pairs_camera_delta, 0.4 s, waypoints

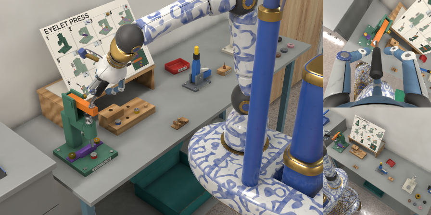R -183 -62 1332, -41 45 79, 63 -49 60, 37, tips 0 -26 146, 23 13 146, -23 14 146. Base. Camera 1033, -2 -83 -56

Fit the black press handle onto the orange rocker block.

position x=+0 y=+0 z=+0 grip=+23 thumb thumb_x=+0 thumb_y=-12 thumb_z=+0 index index_x=+10 index_y=+6 index_z=+0 middle middle_x=-10 middle_y=+5 middle_z=+0 | base forward=+0 left=+0 turn_left=+0.0
